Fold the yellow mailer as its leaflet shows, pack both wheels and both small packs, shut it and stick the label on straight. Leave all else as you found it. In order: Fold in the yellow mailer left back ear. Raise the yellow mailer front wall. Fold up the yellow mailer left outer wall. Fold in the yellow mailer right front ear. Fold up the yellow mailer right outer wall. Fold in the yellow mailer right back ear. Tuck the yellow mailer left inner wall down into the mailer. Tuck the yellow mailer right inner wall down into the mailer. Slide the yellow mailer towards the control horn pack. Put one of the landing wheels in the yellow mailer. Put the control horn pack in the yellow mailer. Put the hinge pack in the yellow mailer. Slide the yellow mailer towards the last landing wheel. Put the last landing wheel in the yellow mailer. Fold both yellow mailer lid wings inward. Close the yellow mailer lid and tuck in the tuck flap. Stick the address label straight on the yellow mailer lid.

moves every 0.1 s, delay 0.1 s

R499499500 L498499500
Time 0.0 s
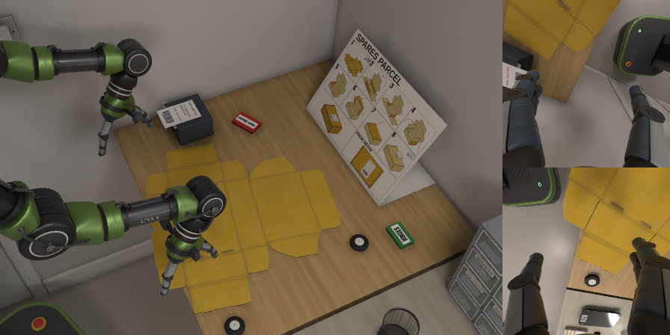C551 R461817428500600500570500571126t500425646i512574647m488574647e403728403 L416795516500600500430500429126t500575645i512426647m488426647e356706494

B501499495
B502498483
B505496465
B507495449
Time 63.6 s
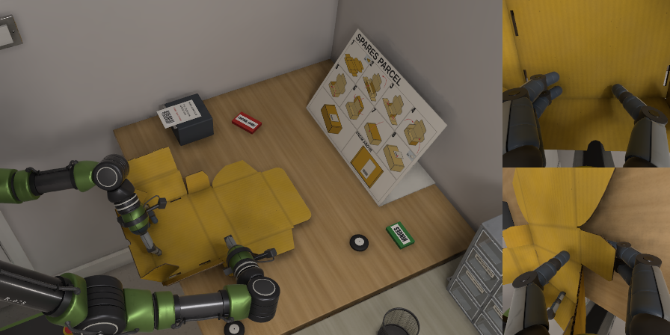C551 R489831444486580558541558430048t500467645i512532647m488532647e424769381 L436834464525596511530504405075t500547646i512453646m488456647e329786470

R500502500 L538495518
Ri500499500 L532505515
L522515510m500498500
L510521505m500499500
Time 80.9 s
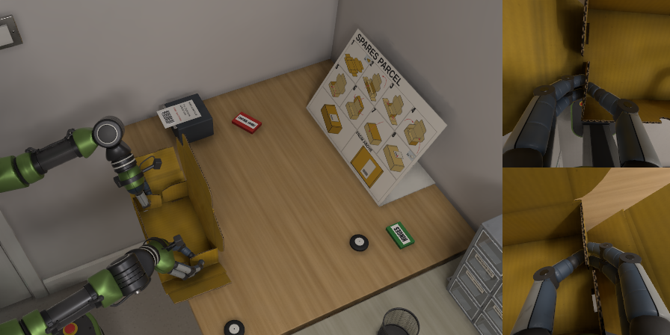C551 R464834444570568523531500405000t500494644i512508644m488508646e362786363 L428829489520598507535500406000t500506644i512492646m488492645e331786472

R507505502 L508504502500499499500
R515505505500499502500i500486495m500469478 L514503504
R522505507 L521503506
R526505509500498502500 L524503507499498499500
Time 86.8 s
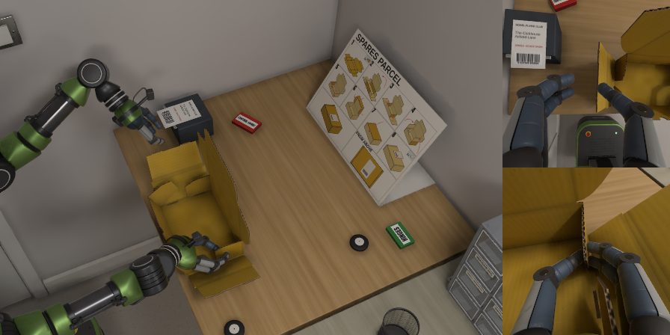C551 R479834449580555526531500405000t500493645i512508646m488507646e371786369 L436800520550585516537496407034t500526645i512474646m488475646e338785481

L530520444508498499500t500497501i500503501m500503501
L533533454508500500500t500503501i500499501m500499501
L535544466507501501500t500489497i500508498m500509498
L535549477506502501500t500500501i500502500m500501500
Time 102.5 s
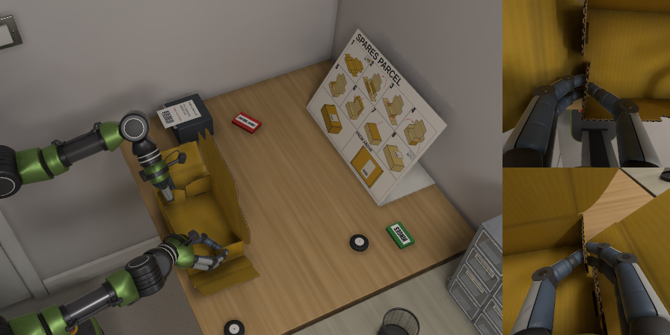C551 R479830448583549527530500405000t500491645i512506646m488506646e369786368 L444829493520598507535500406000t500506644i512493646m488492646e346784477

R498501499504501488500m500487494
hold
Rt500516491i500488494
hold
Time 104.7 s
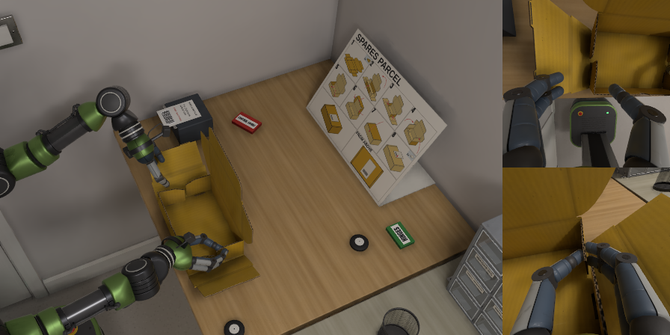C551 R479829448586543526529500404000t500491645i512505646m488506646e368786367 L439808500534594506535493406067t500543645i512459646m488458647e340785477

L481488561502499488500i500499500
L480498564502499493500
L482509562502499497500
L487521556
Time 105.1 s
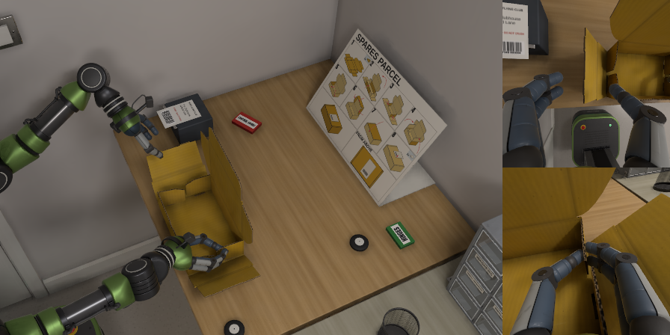C551 R479829448586543527529500404000t500491645i512505646m488506646e368786367 L433803519549587507534489406068t500543645i512458646m488458647e337785480

L494533542499500500500
L503542526497501501500
L506538513497502501500
L506526504498501501500
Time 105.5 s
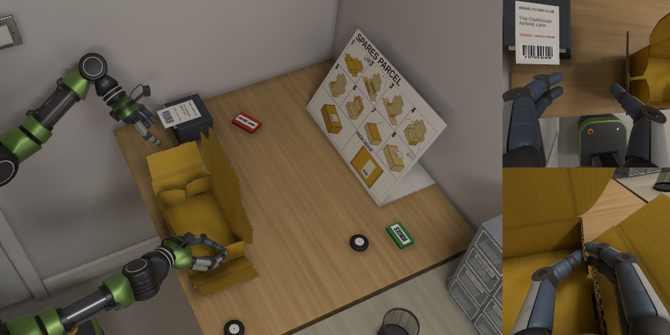C551 R479829448586543527529500404000t500491645i512505646m488506646e368786367 L431811534550587506533488407068t500543645i512458646m488458647e340784486

hold
hold
hold
hold
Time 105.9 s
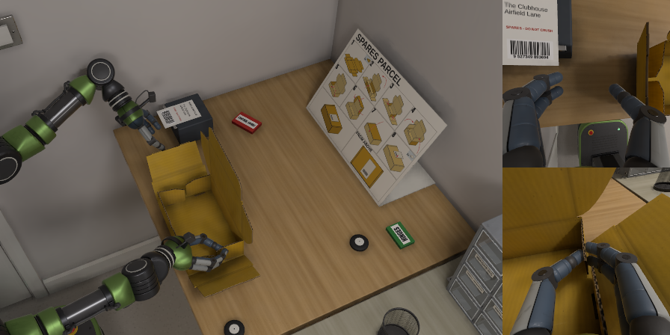C551 R479829448586543527529500404000t500491645i512505646m488506646e368786367 L432818535549587504533486407068t500543645i512458646m488458647e341783487

hold
hold
L501500499
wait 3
L500499499
hold
hold
L510498493494503498500
L519496487488506496500
L525493481484509495500
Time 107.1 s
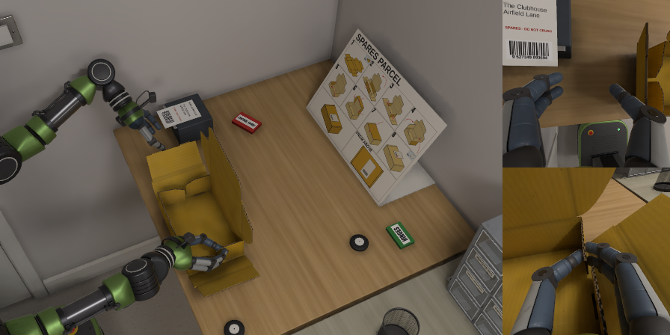C551 R479829448586543527529500404000t500491645i512505646m488506646e368786367 L433818535549587503532485406068t500543645i512458646m488458647e341783487

L525490476483510495500
L521489472483509495500
L519488469483509495500
L517490468484508495500
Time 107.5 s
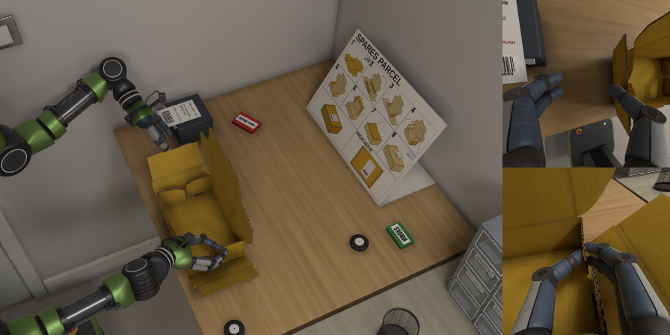C551 R479829448586543527529500404000t500491645i512505646m488506646e368786367 L441815528553583483522467408068t500543645i512458646m488458647e347781492

L517493466484508495500
L517498466485507495500
L517502466486507496500
L517506466488506497500
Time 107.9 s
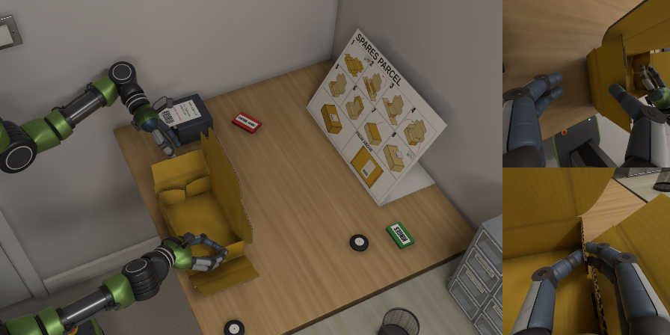C551 R479829448586543527529500404000t500491645i512505646m488506646e368786367 L446813517555576464512451414068t500543645i512458646m488458647e350780493

L516509467489505498500
Ri500489495 L511507476
L506504486496502499500
Lt500501501
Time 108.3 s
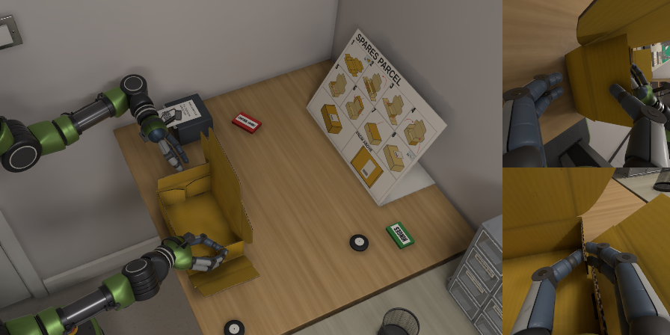C551 R479829448586543527529500404000t500491645i512505646m488506646e368786367 L451815507554569452505440420068t500543645i512458646m488458647e354779493

hold
Lt500503501
Lt500503500
L500502496t500492500i500509500m500508500
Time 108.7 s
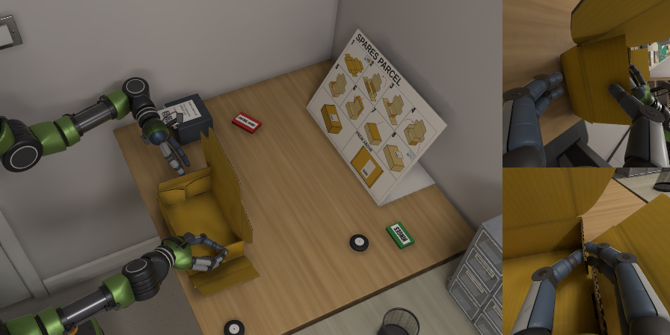C551 R479829448586543527529500404000t500491645i512505646m488506646e368786367 L452815506554568450504439421067t500542646i512458646m488458647e354778493

L500505491500500501500t500488500i500512500m500512500
L500508486i500512500m500512500
L500509484499500502500t500496499i500503500m500504500
L501510483500500503500t500486496i500511498m500512498
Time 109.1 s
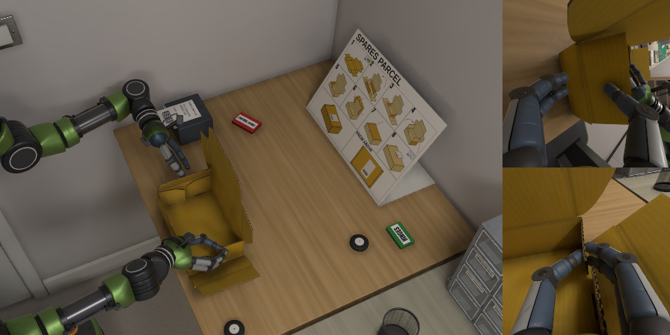C551 R479829448586543527529500404000t500491645i512505646m488506646e368786367 L452817503554568450505439421046t500531646i512469647m488468647e353779492

L502510484500499503500t500476492i500519495m500519495
L502510486502499504500t500477492i500520495m500519495
L503509489503498504500t500510504i500495502m500494502
L504508491504498505500t500522508
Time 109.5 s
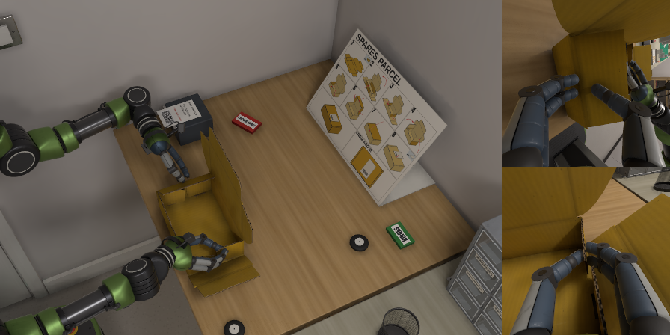C551 R479829448586543527529500404000t500491645i512505646m488506646e368786367 L452819499552569450507438422010t500512639i512484643m488484643e353780490

L505509491505498505500t500528508
L505508492508497505500t500520504
L504507493513494504500t500512501
L503507494518493504500t500505501i500499500
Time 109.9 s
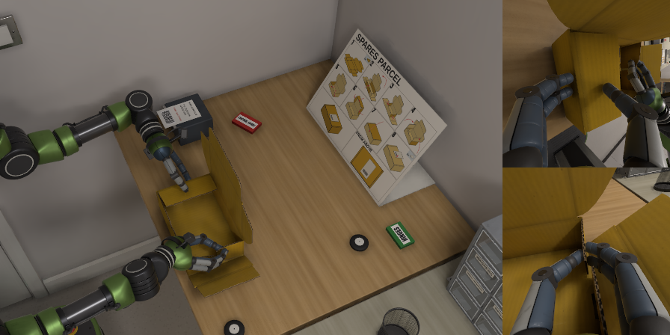C551 R479829448586543527530500404000t500491645i512505646m488506646e368786367 L454821497550574455512443419046t500536647i512473647m488472647e353780489

L503508494521491504500t500492498i500505499m500506499
L503506495519493503500t500488498
Lt500488497
Lm500504499
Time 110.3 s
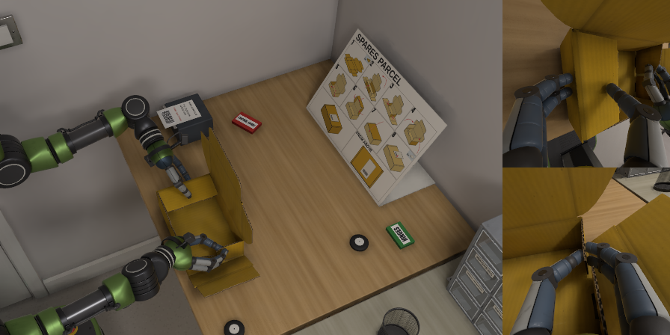C551 R479829448586543527529500404000t500491645i512505646m488506646e368786367 L454824496549583475521460411047t500537646i512473646m488473647e349782483

L501502499502499500500
Lm500504499
hold
Lt500496500
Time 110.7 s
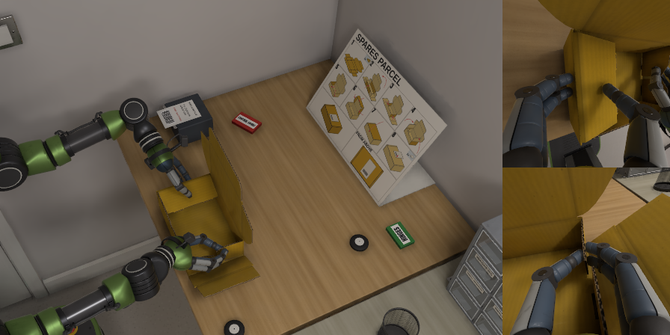C551 R479829448586543527529500404000t500491645i512505646m488506646e368786367 L455824496549585480523465409042t500533645i512473646m488473646e348783482

L501502499502499500500
L502504498507497501500i500504499
L503507497514494502500
L504511497518492500500
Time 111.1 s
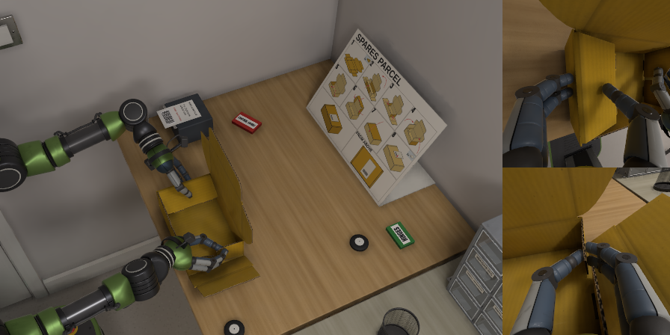C551 R479829448586543527529500404000t500491645i512506646m488506646e368786367 L455824496549586484524468408041t500532645i512474646m488474646e347783482

L504515497520491497500
L504519498519491493500t500498500m500503500
L504521498519492490500
L504523499518492489500
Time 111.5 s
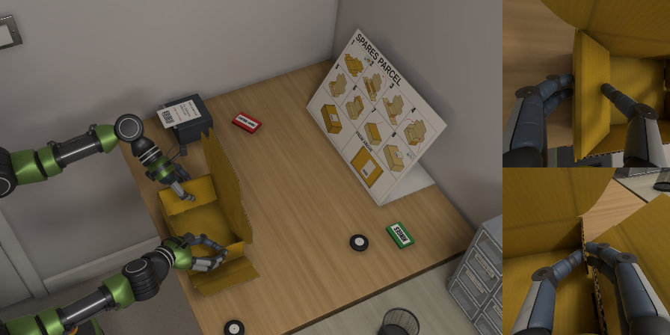C551 R479829448586543527529500404000t500491645i512506646m488506646e368786367 L456828496552585506533486406038t500530645i512475646m488474646e342784477

L503522499518492489500t500496500i500506500m500506499
L502517499513494492500t500495499m500507499
L501510499t500494499i500507499m500508499
Lt500494499i500509498m500509498
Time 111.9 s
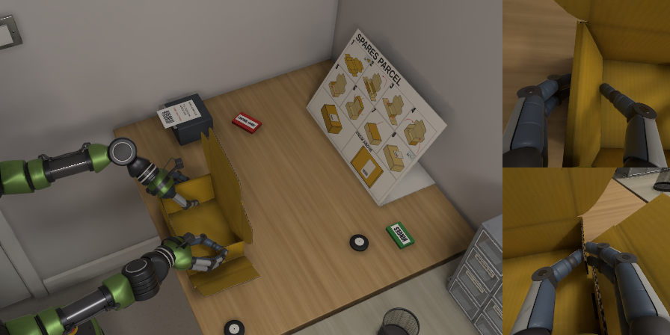C551 R479829448586543527529500404000t500491645i512506646m488506646e368786367 L457834497560576525539499408034t500527644i512476646m488476646e336786473

Lt500495499i500510498m500510498
Lt500495499i500510498m500510498
Lt500495499i500509498m500509498
Lt500495499
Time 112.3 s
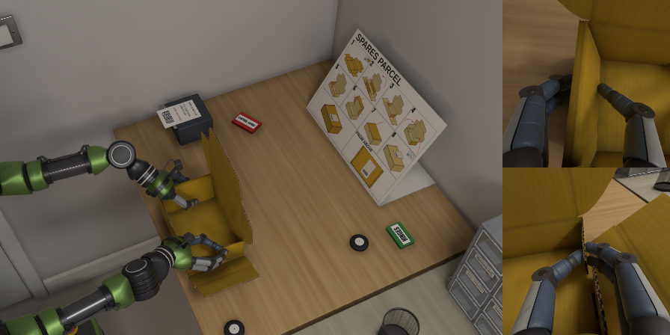C551 R479829448586543527530500404000t500491645i512506646m488506646e368786367 L457834497560575526540500408028t500524644i512478646m488478646e335786473

Lt500499500i500506499m500505499
Lt500502500i500504499m500504499
Lt500503501i500503500m500503500
L500502498t500494499i500511497m500511497
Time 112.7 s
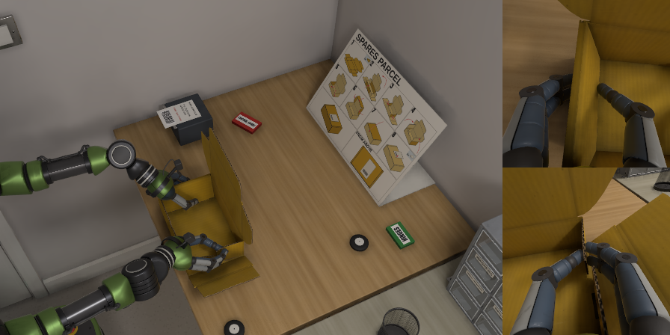C551 R479829448586543527530500404000t500491645i512506646m488506646e368786367 L457834497560575526540500408030t500525644i512478646m488478646e335786473

L500502499t500489497i500514496m500514496
L500502500t500487496i500517495m500516495
Lt500488496i500517494m500517495
L499501499i500518494m500518495
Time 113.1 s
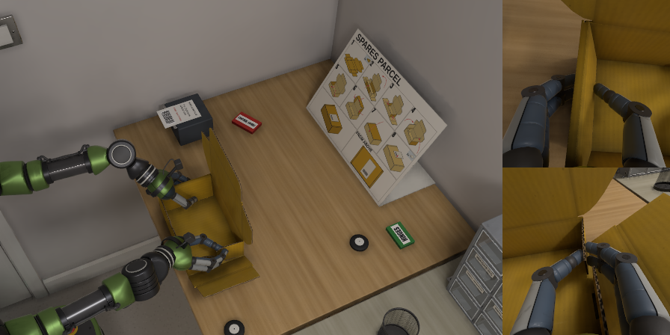C551 R479829448586543527530500404000t500491645i512506646m488506646e368786367 L457835498560575527540500408016t500516642i512483645m488482645e335786473

L499501498t500493498i500518494m500518494
L499501498t500493499i500518494m500518494
L499501498t500492498i500517494m500516494
L499501498t500492497i500517493m500517493
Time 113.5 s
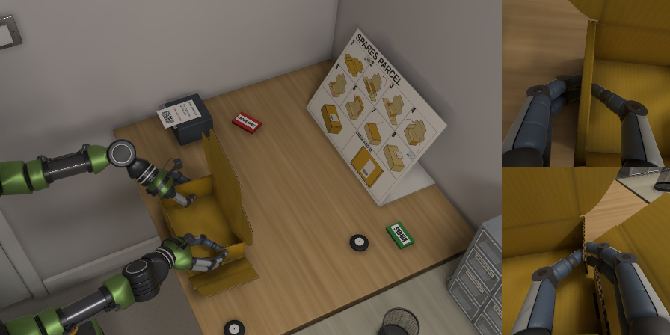C551 R479829448586543527530500405000t500491645i512506646m488506646e368786367 L457835499560575527540500408005t500511641i512489644m488488644e335786473

L498500498t500492497i500518492m500518493
L498500498t500491496
L498500499t500490496i500518492
Lt500488495m500518492
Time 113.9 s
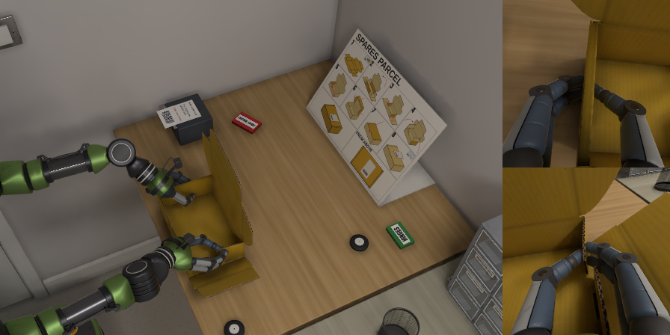C551 R479829448586543527530500405000t500491645i512506646m488506646e368786367 L457835499560575526540500408004t500511642i512490644m488490645e335786473

L498501500i500518491
Lt500486494i500518491m500518491
L498501500t500485493i500519490m500518491
L498501500t500483492i500521490m500520490
hold
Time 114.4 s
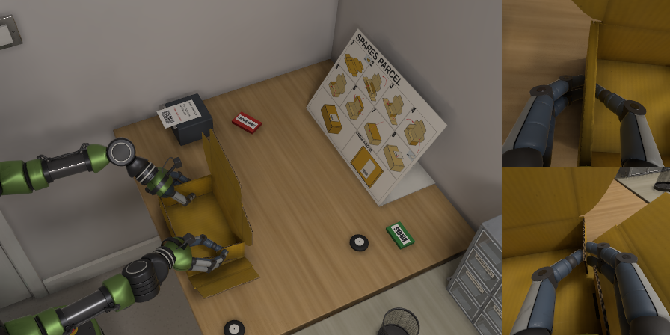C551 R479829447586543527530500405000t500491645i512506646m488506646e368786367 L456835499560575526540500408003t500512642i512491644m488491645e335786473

Lt500481491i500521489m500521490
L499501500
Lt500480490i500522488m500521489
hold
L499502500500500499500t500482492i500520489m500519490
L499504500502500495500t500486494i500517491m500517492
L500507500504500491500t500488496i500515492m500515493
L500510500505500488500t500490497i500514493m500513494
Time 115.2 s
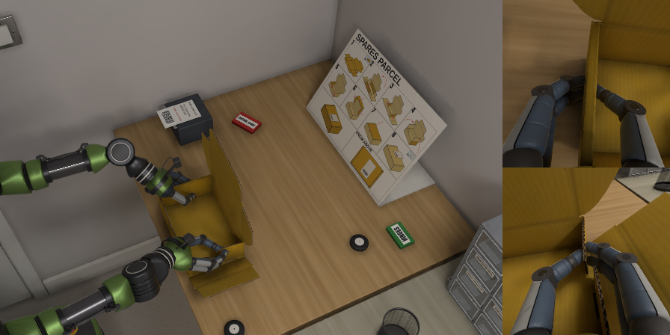C551 R479829448586543527530500405000t500491645i512506646m488506646e368786367 L456835499561574526540500408003t500512643i512492645m488492645e334786473

L500512500505500488500t500491497i500513493m500512494
Lt500492497i500512494m500511495
Lt500489495i500509496m500508497
L501512500502500496500i500508497
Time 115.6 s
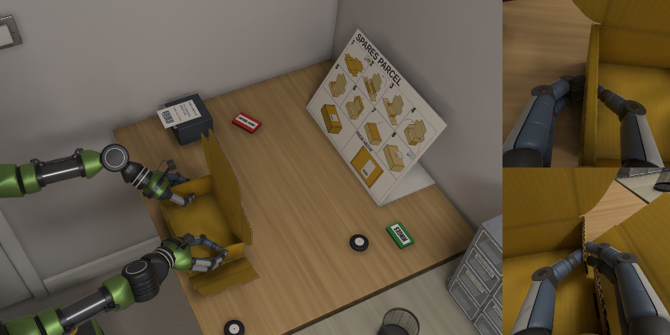C551 R479829448586542527530500405000t500491645i512506646m488506646e368786367 L456835499569566529540499408004t500513643i512492645m488492644e331786472

Lt500490496
Li500508497
hold
Lm500507498
L501512500
L501513500503500494500
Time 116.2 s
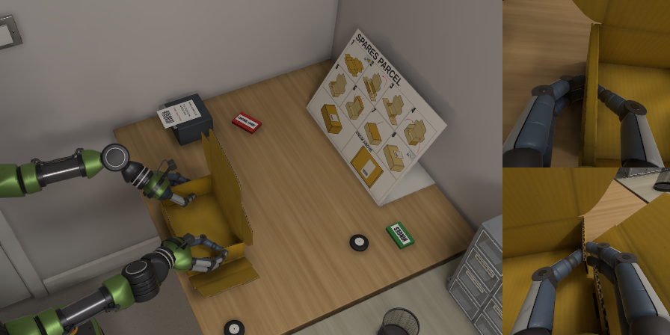C551 R479829447586543527530500405000t500491645i512506646m488506646e368786367 L456835499568567529540499408004t500513643i512492645m488492645e331786472

L500514500
Lt500491497
hold
hold
L501515500
L501517500
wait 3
L501515499503500496500t500493497i500505498m500506498
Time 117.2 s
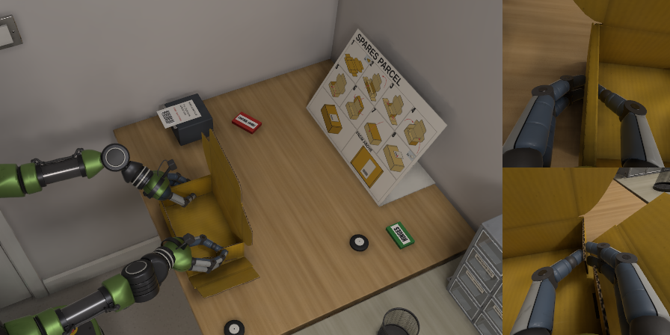C551 R479829447586542527530500405000t500491645i512506646m488506646e368786367 L456835499568567529540499408004t500513643i512492645m488492645e331786472

L501513499502500497500t500498499i500502499m500502499
L501511498501500499500t500501500i500499500m500499500
L501509498500500500500t500502500i500498500m500498500
L502506497500500500500t500503500i500497500m500497500
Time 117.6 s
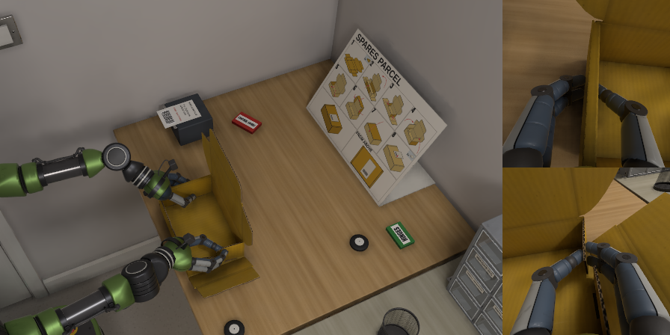C551 R479829447586543527530500405000t500491645i512506646m488506646e368786367 L456836499566570528540499408007t500515643i512491645m488491645e332786472

L502503498500500501500t500503500i500496500m500496500
L502501498500500501500t500502500
L502499498500499502500t500501500
L502497498500499503500t500501500
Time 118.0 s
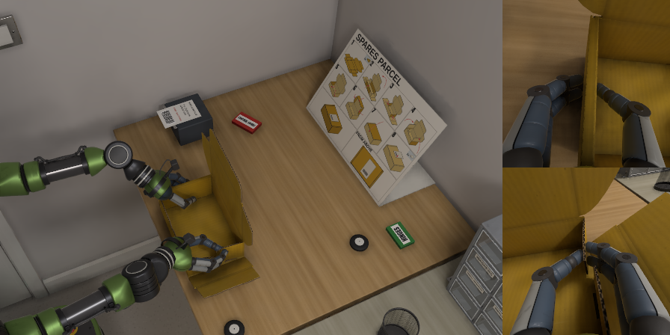C551 R479829448586543527530500405000t500491645i512506646m488506646e368786367 L456836499564572526539499408015t500519644i512487645m488487645e333786472

L502496498500499504500
hold
Lt500499500
L500499500i500502499m500502499
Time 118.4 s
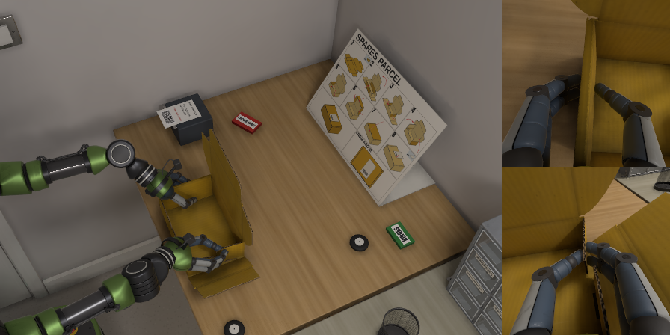C551 R479829448586543527530500405000t500491645i512506646m488506646e368786367 L457835498561575526539500408018t500520644i512485646m488485645e334786473

Lt500498499
Li500503499
Lt500497499m500503499
Lt500495499i500504499m500504499
Lt500487496i500510496m500510497
Lt500482493i500515494m500514495
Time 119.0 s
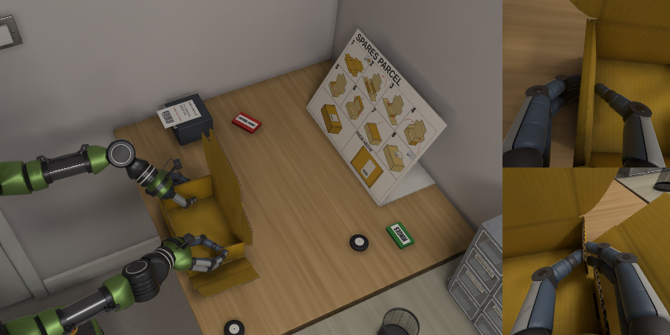C551 R479829448586543527530500405000t500491645i512506646m488506646e368786367 L457835498561575526539500408016t500519643i512486646m488486645e334786473

Lt500484493i500516493m500515494
Lt500488494i500517492m500517492
Lt500487493i500519491m500518491
Lt500486492i500519490m500519490
Lt500483492i500522490m500521490
hold
Lm500521490
hold
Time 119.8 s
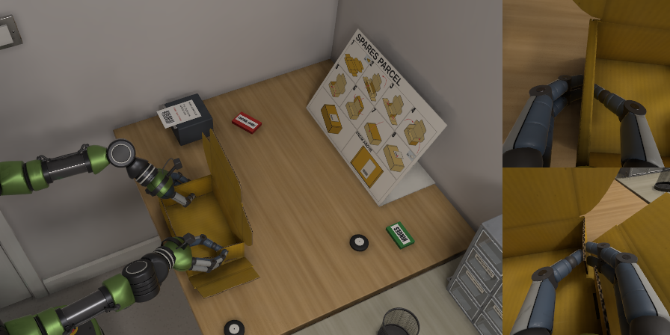C551 R479829448586543527530500405000t500491645i512506646m488506646e368786367 L457835499561575527540500408003t500510641i512490645m488490645e334786473

L500499498499501500500
hold
hold
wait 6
L499502498502500496500t500487494i500519490m500518491
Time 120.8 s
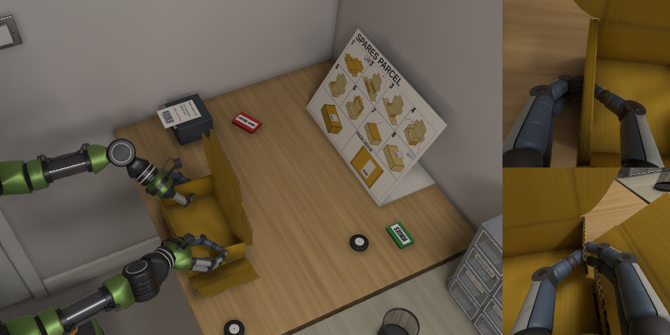C551 R479829448586543527530500405000t500491645i512506646m488506646e368786367 L457835499561575526539500408003t500510641i512490645m488490645e335786473

L500505498503500492500t500490496i500516492m500516492
L500508498505501488500t500493498i500515493m500514494
L500510498505501488500t500494499i500514494m500513495
L500510498504500491500t500495499i500513494m500512495
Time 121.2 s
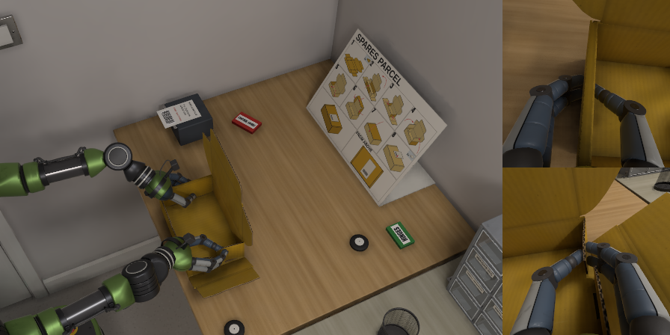C551 R479829448586543527530500405000t500491645i512506646m488506646e368786367 L457835499567569528539500408004t500511642i512490645m488490644e332786472

Lt500492497i500510496m500509497
Lt500492496i500509496m500508497
L501512498502501495500t500493497
Li500508496
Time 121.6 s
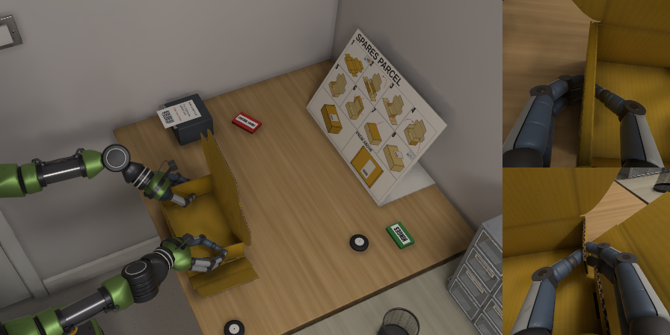C551 R479829447587542528530501405000t500491645i512506646m488506646e368786367 L457835499568568529540500408004t500511642i512490645m488490644e331786472

Li500508497m500507498
hold
Lt500494498
L500513498503501493500
L500514498
hold
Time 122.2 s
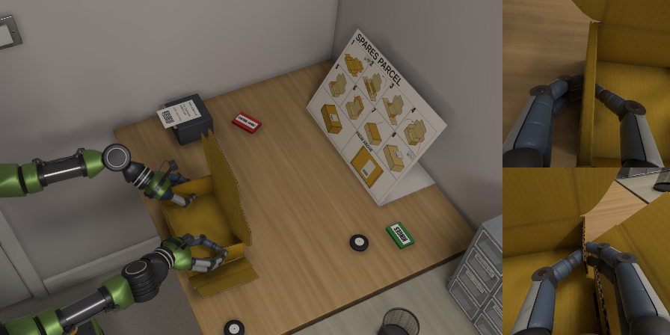C551 R479829447586542527530500405000t500491645i512506646m488506646e368786367 L457835499568568528539499408005t500511642i512490645m488490645e332786472

Lt500493497i500510496m500509497
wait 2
L500515498
L501516498
hold
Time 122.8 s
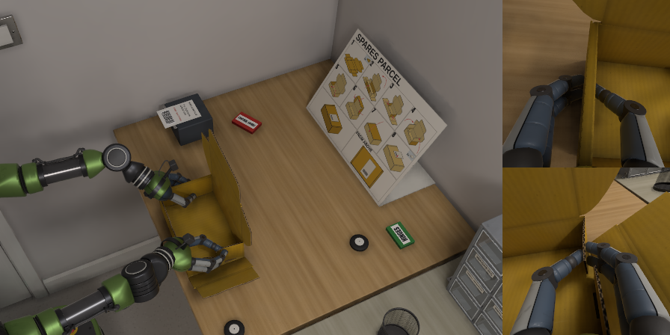C551 R479829447586542527530500405000t500491645i512506646m488506646e368786367 L457835499567568529540500408004t500512642i512490645m488490645e332786472

hold
L500517497503500492500
hold
hold
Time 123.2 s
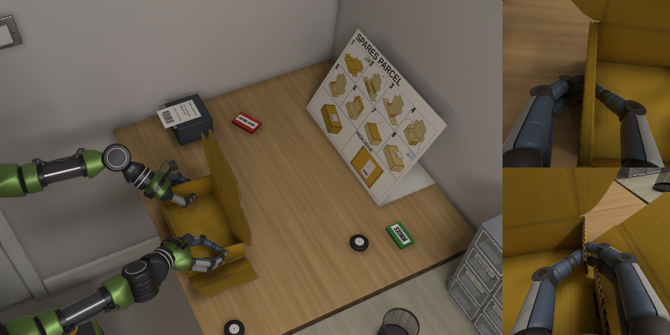C551 R479829447587542527530500405000t500491645i512506646m488506646e368786367 L457835499568568529539501408004t500512642i512490645m488490645e332786472

hold
hold
L501515497500500494500t500496499i500505499m500504499
L501514496499500496500t500499500i500501500m500501500
L501512496499500498500t500502500i500499500m500499500
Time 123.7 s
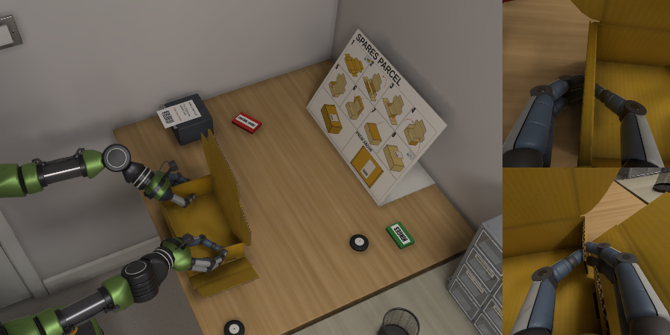C551 R479829447587542527530501405000t500491645i512506646m488506646e368786367 L457835499567568529539501408005t500512642i512490646m488490645e332786472

L501509495500500498500t500503500i500497500m500498500
L501506495501500499500t500504500i500497500m500497500
L501504496501500500500t500502500i500498499
L501502496500500501500t500499500m500499499
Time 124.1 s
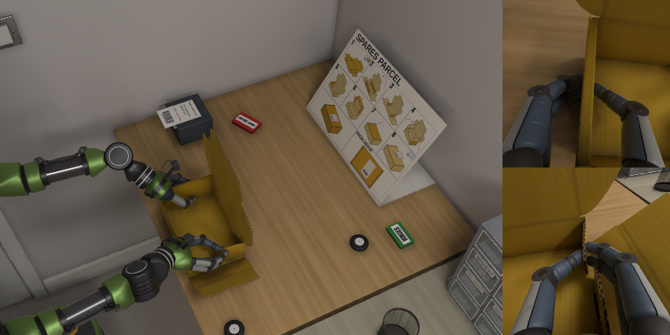C551 R479829448586543527530500405000t500491645i512506646m488506646e368786367 L457836498565572527539499408012t500516643i512486646m488486646e333786472

L501500496500499502500
L501498497500499503500m500501499
L500496497499499503500t500498500
Lm500504498
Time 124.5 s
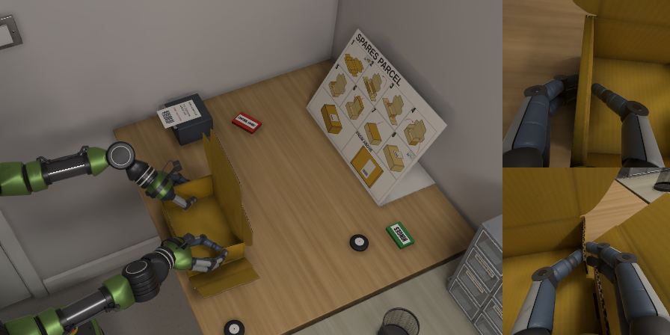C551 R479829448586543527530500405000t500491645i512506646m488506646e368786367 L457836497562574526539500408015t500515643i512483646m488483646e334786473

Lt500498499i500504499
L500498499500500501500t500498499m500505498
L500499499i500505499m500506498
Lt500498499i500506498m500507498
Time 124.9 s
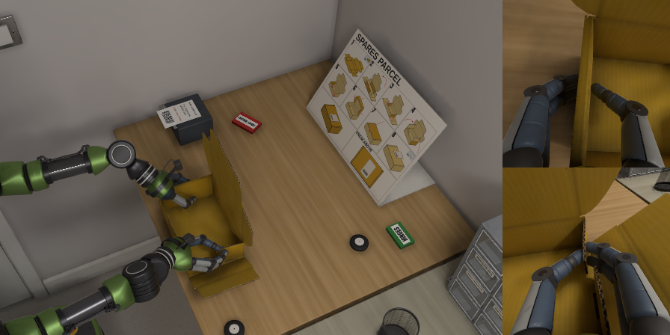C551 R479829447586543527530500405000t500491645i512506646m488506646e367786367 L457835497561575526539500408014t500514643i512483646m488483645e334786473

Lm500507498
Lt500495499i500508497
Lt500485494i500516494m500514495
Lt500477488i500522490m500521491
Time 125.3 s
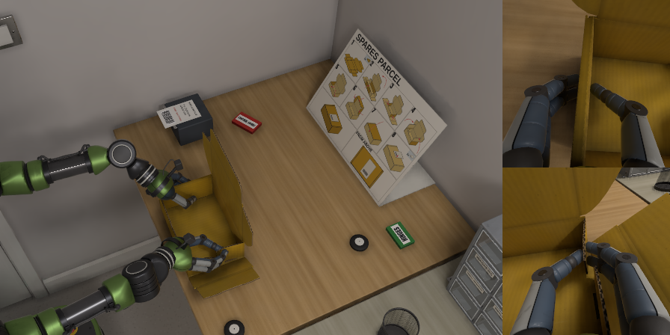C551 R479829448586543527530500405000t500491645i512506646m488506646e367786367 L457835497560575526539500408011t500513642i512484646m488484645e335786473

Li500522490
Rt500515492i500487494 Lt500483491i500524489m500522490
L500499498
Lm500522490
L500499498
hold
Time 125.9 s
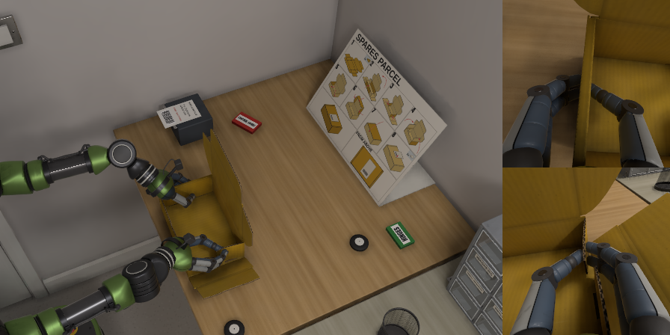C551 R479829448586543527530500405000t500491645i512506646m488505646e367786367 L457835498560575526539500408003t500507641i512487645m488487645e335786473

L500499499
hold
hold
L500498499
hold
L500498500
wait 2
L499499500t500485492i500520490m500519491
Lt500490496i500516493m500515494
Lt500491497
L500499500t500490496
L500499500i500515493
